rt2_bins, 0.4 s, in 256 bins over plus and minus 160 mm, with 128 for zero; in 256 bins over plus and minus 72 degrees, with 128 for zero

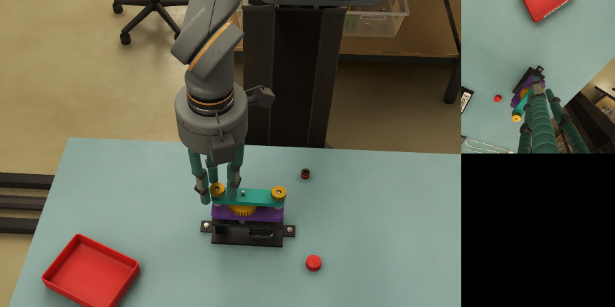R 600 -128 119, -1 0 -100, -19 -98 0, 35. Base. Camera 1155 -46 857, -65 -7 -76, -8 100 -2

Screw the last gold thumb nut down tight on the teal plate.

0 128 128 128 129 128 214 186 128 128 128
